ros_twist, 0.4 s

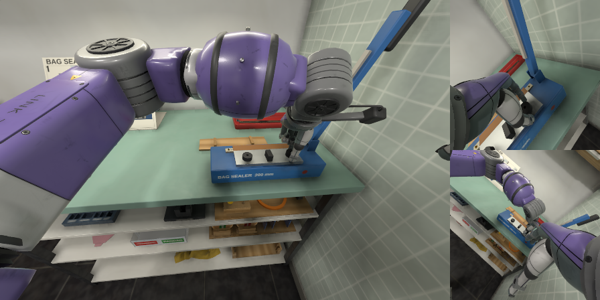R 338 -152 261, 0 -1 -100, 80 60 -1, 96, tips 15 -12 123, 21 106 124, 4 106 125, -13 107 122. L 579 -17 84, 0 -1 -100, -99 -11 0, 19, tips 16 -23 125, 15 -71 125, 6 -43 72, -10 -40 64. Base. Head 22 37. Camera 215 32 335, 74 30 -61, 37 -93 0

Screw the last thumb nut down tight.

right_twist: {linear: {x: 0.000, y: 0.000, z: 0.000}, angular: {x: 0.00, y: 0.00, z: 0.00}}
right_gripper: {position: 0.096}
right_thumb: {thumb_x: 0.000, thumb_y: 0.000, thumb_z: 0.000}
right_index: {index_x: 0.000, index_y: 0.000, index_z: 0.000}
right_middle: {middle_x: 0.000, middle_y: 0.000, middle_z: 0.000}
right_ring: {ring_x: 0.000, ring_y: 0.000, ring_z: 0.000}
left_twist: {linear: {x: 0.000, y: 0.001, z: 0.000}, angular: {x: 0.00, y: 0.00, z: 1.79}}
left_gripper: {position: 0.010}
left_thumb: {thumb_x: 0.000, thumb_y: -0.016, thumb_z: 0.000}
left_index: {index_x: 0.000, index_y: 0.015, index_z: 0.000}
left_middle: {middle_x: 0.001, middle_y: 0.001, middle_z: 0.002}
left_ring: {ring_x: 0.000, ring_y: 0.000, ring_z: 0.003}
cmd_vel: {linear: {x: 0.000, y: 0.000}, angular: {z: 0.000}}
head: {pan: 0.00, tilt: 0.00}
